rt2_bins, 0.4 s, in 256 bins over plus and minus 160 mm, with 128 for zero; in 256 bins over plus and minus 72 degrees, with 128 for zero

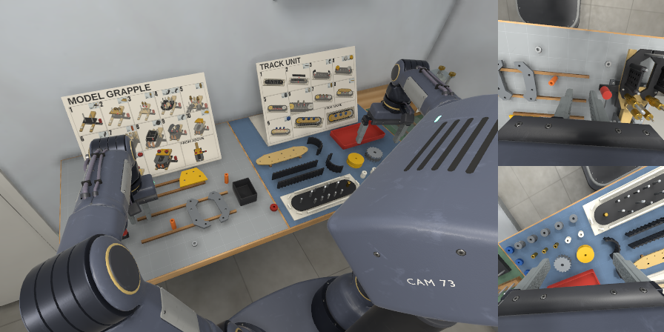R 410 -454 161, 0 0 -100, 34 94 0, 110. L 428 279 117, 0 0 -100, 0 100 0, 28. Base. Camera -43 204 749, 61 -29 -73, -39 -92 4

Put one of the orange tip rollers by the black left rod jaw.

0 128 127 128 128 128 128 0 136 77 95 128 128 128 191 128 128 128
